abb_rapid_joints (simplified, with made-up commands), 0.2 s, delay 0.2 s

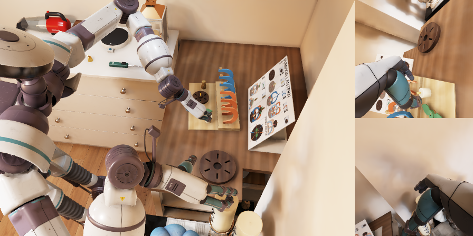R joints 68 48 -12 136 45 -105 104, 635 -257 525, 53 53 -66, 69 -72 -2, 119, tips 21 -14 152, 30 130 154, 6 130 155. L joints 108 67 -118 124 16 -48 38, 648 303 103, 39 41 -82, -72 69 0, 37, tips 21 -17 153, 22 -95 154, 9 -55 93. Torso joints 503. Base. Camera 574 -627 1253, -4 62 -79, 100 3 -3
T_ROB_R: MoveAbsJ [67.7,47.9,-11.7,135.8,44.6,-105.5,103.8], v10, fine, tool0;
T_ROB_R: g_MoveTo 119.0;
T_ROB_R: Set_thumb [21.3,-13.6,151.9];
T_ROB_R: Set_index [29.9,129.6,153.6];
T_ROB_R: Set_middle [5.8,130.3,154.5];
T_ROB_L: MoveAbsJ [108.0,66.6,-118.3,123.9,16.0,-48.2,37.9], v10, fine, tool0;
T_ROB_L: g_MoveTo 37.1;
T_ROB_L: Set_thumb [21.4,-17.5,153.1];
T_ROB_L: Set_index [21.6,-95.3,154.4];
T_ROB_L: Set_middle [9.0,-54.7,92.8];
Set_torso [503.3];
Set_base [0.0,0.0,0.0];

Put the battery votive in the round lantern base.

T_ROB_R: Set_thumb [21.2,-13.5,151.9];
T_ROB_R: Set_index [30.0,129.5,153.6];
T_ROB_R: Set_middle [5.7,130.2,154.5];
T_ROB_L: MoveAbsJ [104.9,65.5,-117.7,119.3,13.0,-45.1,39.2], v150, fine, tool0;
T_ROB_L: g_MoveTo 35.2;
T_ROB_L: Set_thumb [21.4,-19.5,153.1];
T_ROB_L: Set_index [21.6,-96.3,154.4];
T_ROB_L: Set_middle [8.0,-54.7,92.8];
